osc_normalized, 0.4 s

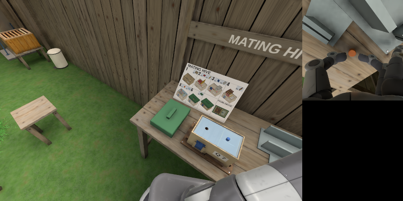R 266 -579 832, -3 -3 -100, 17 -99 3, 31, tips 0 -28 158, 30 122 160, 0 26 160, -30 124 158. Base. Head 9 47. Camera 19 169 1566, 67 11 -73, 16 -99 0

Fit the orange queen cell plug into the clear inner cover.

[0.000, 0.001, -0.067, 0.000, 0.000, 0.000, 0.60, 0.000, 0.000, 0.000, 0.000, 0.000, 0.000, 0.000, 0.000, 0.000, 0.000, 0.000, 0.000, 0.000, 0.000, 0.000, 0.000, 0.000]
